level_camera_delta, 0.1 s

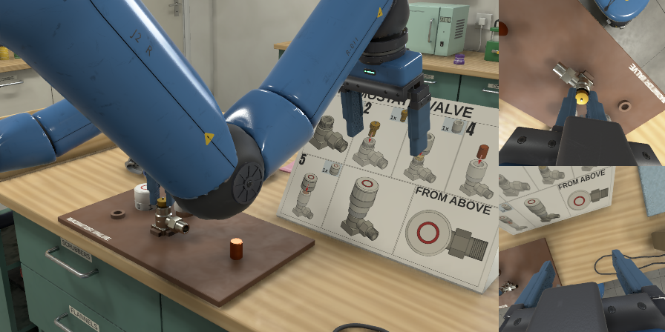R 194 235 744, 19 96 20, 69 2 -73, 94. L -156 420 934, 0 100 0, -99 0 17, 20. Camera 503, 0 36 93, 100 -1 0

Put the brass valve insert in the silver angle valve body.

R500500500 L500500500500551500515
